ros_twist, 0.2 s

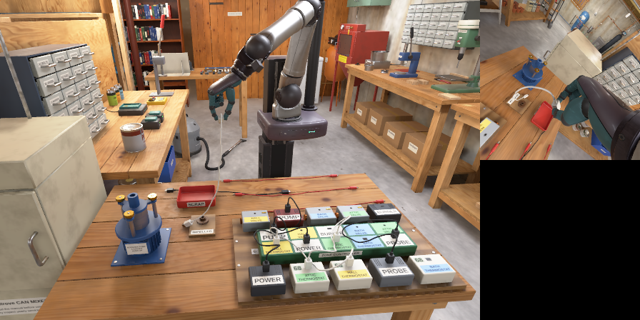R 406 -343 384, 0 -7 -100, 6 -100 7, 5, tips 16 32 124, 16 60 125, 6 45 62, -10 43 56, -22 41 51. Base. Camera 1284 -422 670, -88 14 -45, 16 99 -1

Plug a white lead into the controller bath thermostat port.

twist: {linear: {x: -0.030, y: 0.221, z: -0.007}, angular: {x: -0.04, y: -0.24, z: 0.00}}
gripper: {position: 0.000}
thumb: {thumb_x: 0.000, thumb_y: 0.000, thumb_z: 0.000}
index: {index_x: 0.000, index_y: 0.000, index_z: 0.000}
middle: {middle_x: 0.000, middle_y: 0.000, middle_z: 0.000}
ring: {ring_x: 0.000, ring_y: 0.000, ring_z: 0.000}
little: {little_x: 0.000, little_y: 0.000, little_z: 0.000}
cmd_vel: {linear: {x: 0.000, y: 0.000}, angular: {z: 0.00}}
